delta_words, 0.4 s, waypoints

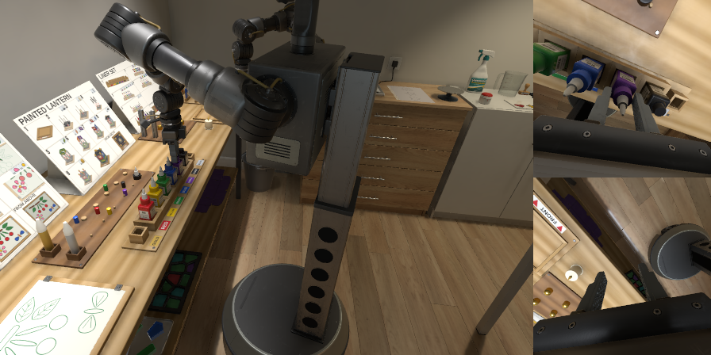R -88 494 1444, 0 100 0, 86 0 -51, 50. L -297 571 1008, 0 100 0, -6 0 100, 34. Base. Camera 668, 3 54 84, 100 -5 0

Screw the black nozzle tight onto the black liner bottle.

R right 0 L up 4 ccw 4 open 4 B500500500
